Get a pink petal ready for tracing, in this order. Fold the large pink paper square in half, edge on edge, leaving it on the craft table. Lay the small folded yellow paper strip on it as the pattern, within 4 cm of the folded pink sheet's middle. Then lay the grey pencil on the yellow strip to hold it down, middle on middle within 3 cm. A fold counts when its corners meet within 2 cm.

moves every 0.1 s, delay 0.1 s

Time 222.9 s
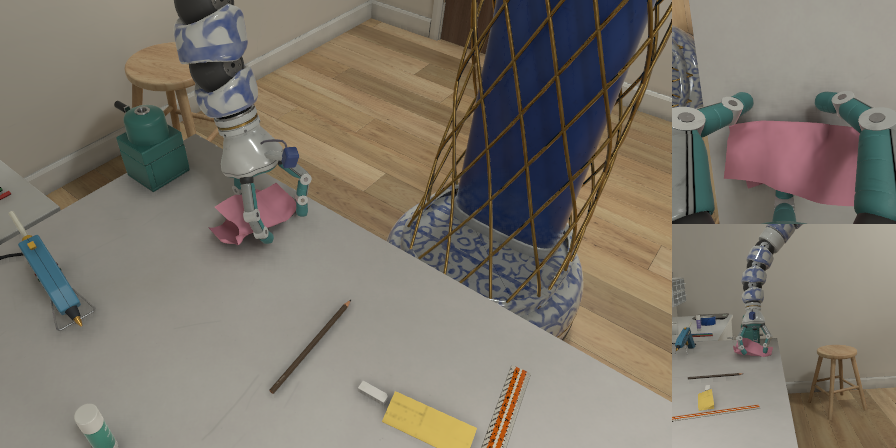C544 R476649404530592475409520464068t500458646i536521647m463521646e463533464

R495498505487500484500
R495497505486500485500m488507502
R495498505486500484500
R495497505485500484500
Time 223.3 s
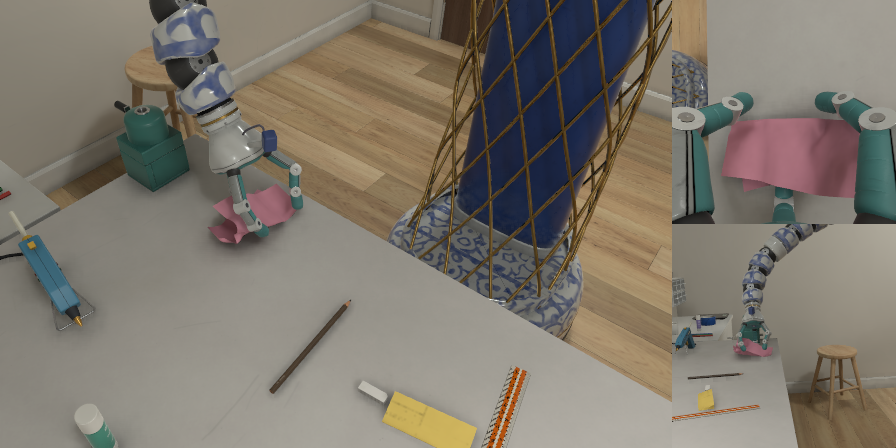C544 R475647405543584466413529461069t500458646i536521647m463522647e459541474

R495498505486500484500m490507502
R495499506486500485500e505547524
R498500506489500488500e504536516
Rm491507501
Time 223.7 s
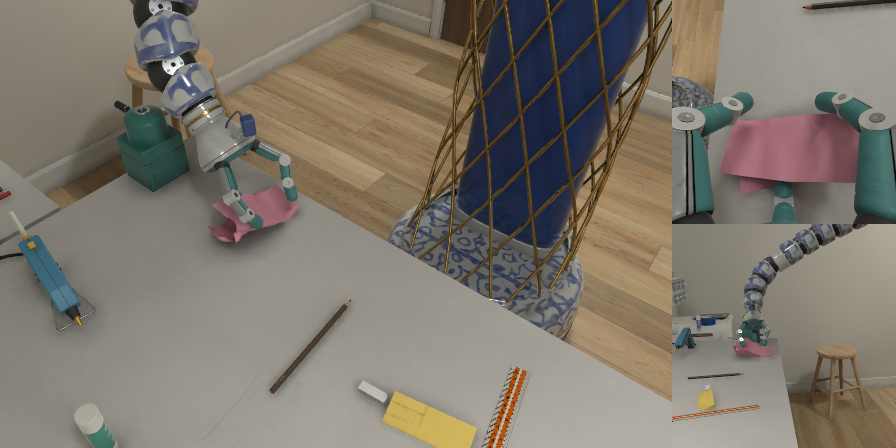C544 R473645406555570454418537456069t500458646i536521647m462521648e459554484

hold
Rm489506500
R501501499m489505500
hold
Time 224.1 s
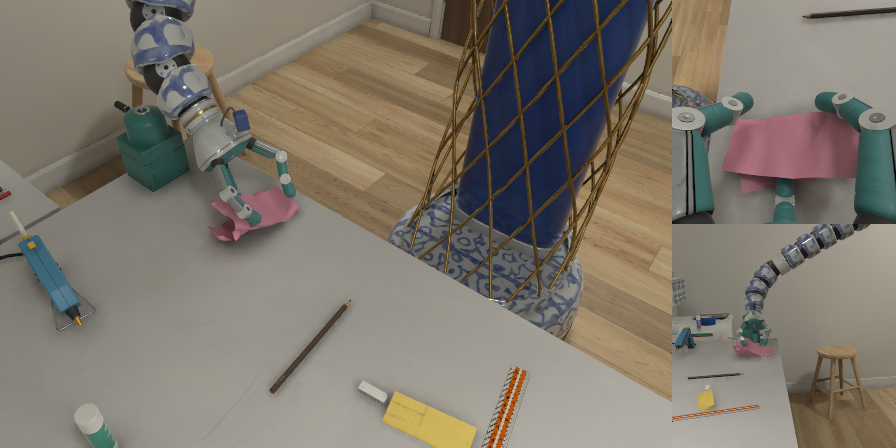C544 R473645407558565452420539455068t500458646i536521647m464523648e459558487

Rm489504500
R501502500t500503500i497498500m496501501
R500504500501500501500t500505500i496498500m502498500
R499506499503500504500t500503500i496497499m504497499
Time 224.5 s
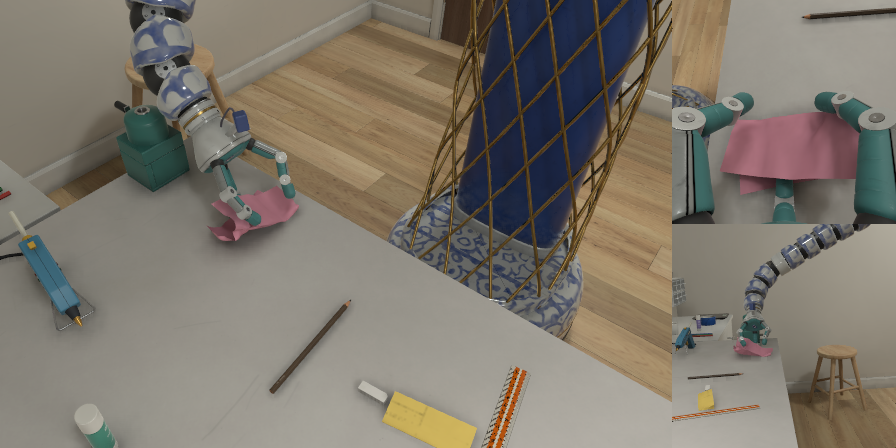C544 R473645407558565452420539455066t500459647i535521647m464521647e459559486

R499508499506500506500t500503500i496497499m504497499
R499508499509500508500t500503499i496497499m503498499
R501507499511500508500i496498500m502500500
R502506498512499508500t500503500m500501501
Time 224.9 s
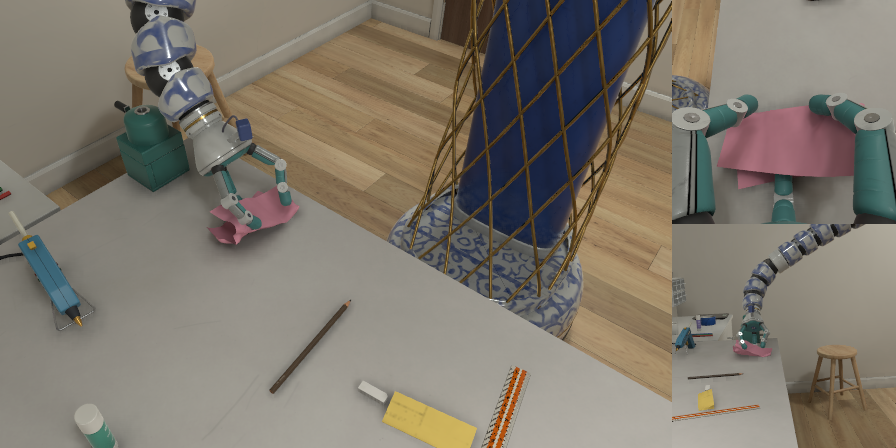C544 R472648407554573457417537458053t500464646i531517646m473516645e458555484

R501504498510500506500t500503500i497499500m499500501
R502502498506500504500
Rt500503500i497498500m498501501
Rm498501501
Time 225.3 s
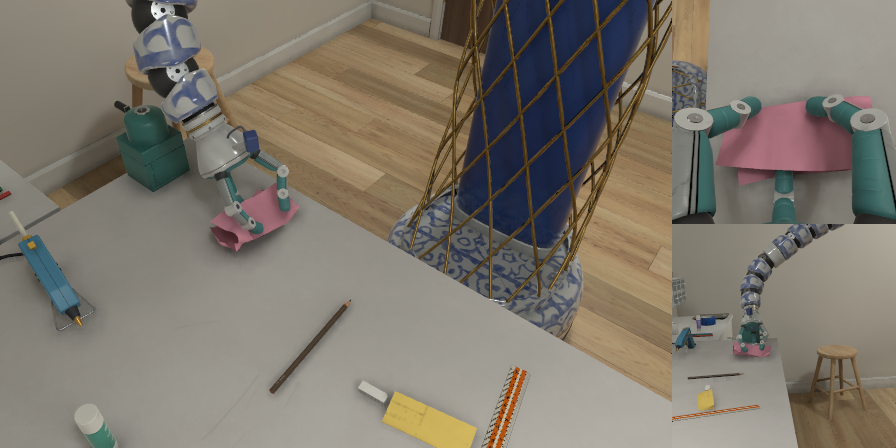C544 R472649406549580465415535461046t500467646i528516646m476514645e457548477

R501500500t500502500i497499500m499501501
Rt500502500i497499500
Rt500501500i499500500
Ri501501500m496503502
R501500500504500502500t500499501m495503503
R501500499509499504500m494504503
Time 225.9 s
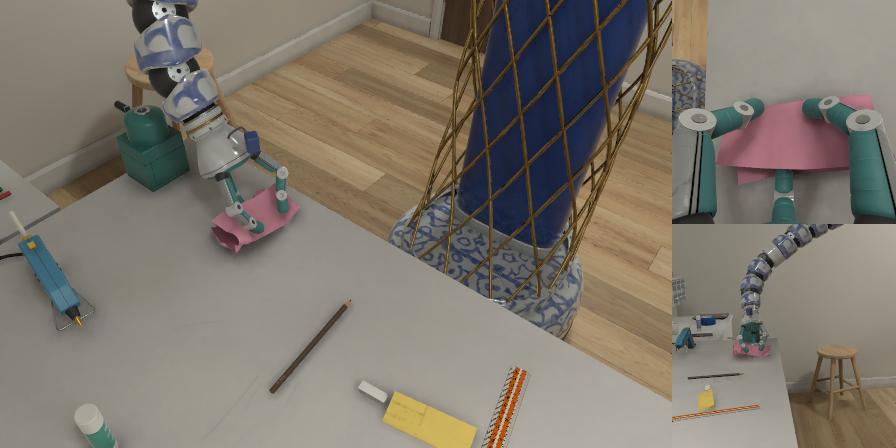C544 R472650406549580465415535461041t500470646i525515646m477513645e457547476

R501500498513498507500m493504503
R502500497515498508500
R501500497515498509500m492505503
R502501497513498508500m492505502
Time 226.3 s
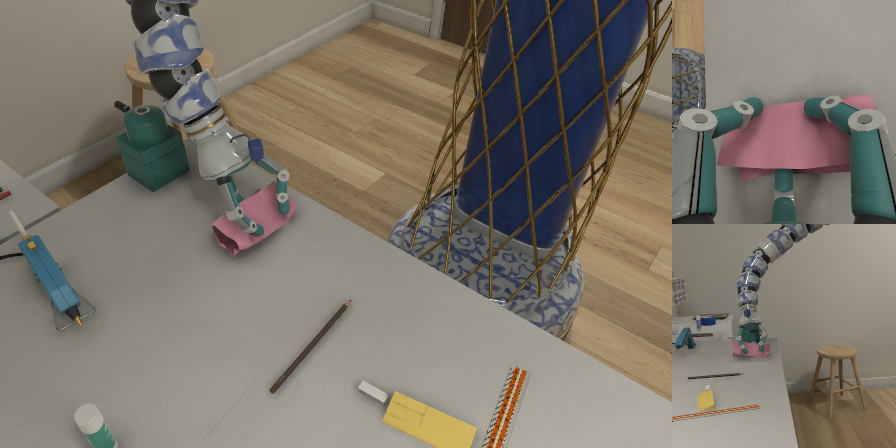C544 R472650406544586476413534464044t500469647i526515646m476514646e457541468

R503501497512498508500m491505502
R501502497511498508500m491505502
R501501498509499506500m491505502
R501501499
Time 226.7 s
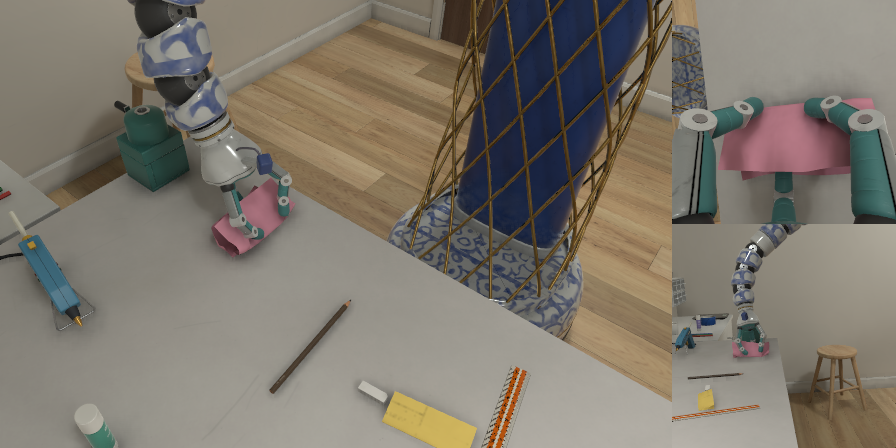C544 R472650406536593490411531467045t500469647i526516646m474514646e461534454

Rm492506502
hold
Rm493506502
hold
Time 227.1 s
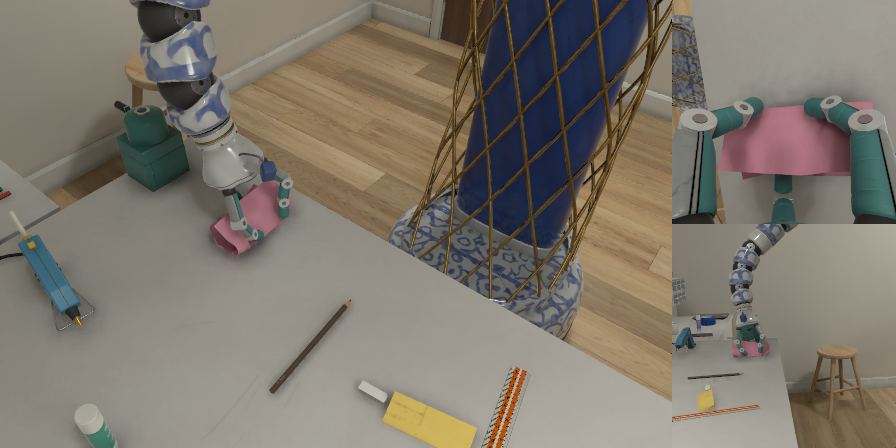C544 R472650406534594494410530468046t500469647i526516646m473515646e461534452

R502501501501499501500t500492499i508504500m486510501
R502501502503499502500t500488500i511506501m481513501
R503502504505499504500m479514500
R502502505505499504500m480514500
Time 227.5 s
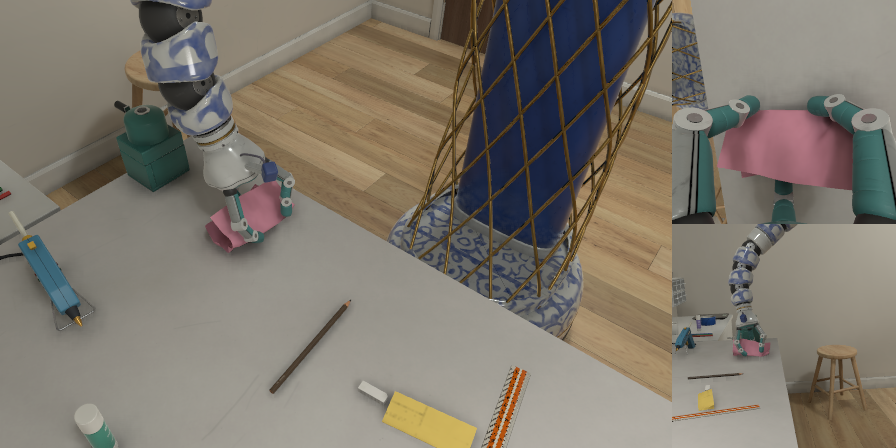C544 R472650406533594495410530468057t500462647i532518646m470517646e462533451

R502502507504499504500i502501500m482513500
R502502506503499504500m484511501
R503502506502499503500
hold
